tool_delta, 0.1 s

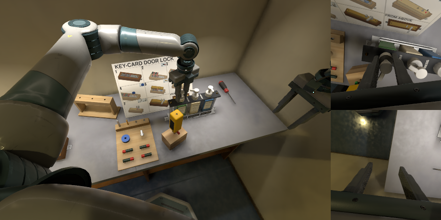R 464 442 311, 0 100 0, -26 0 97, 68. L 78 503 480, 0 100 0, 82 0 57, 33. Base. Camera 662, 0 78 62, 100 0 0

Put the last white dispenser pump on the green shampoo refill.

R500500500 L501499504499500523491 B500500500
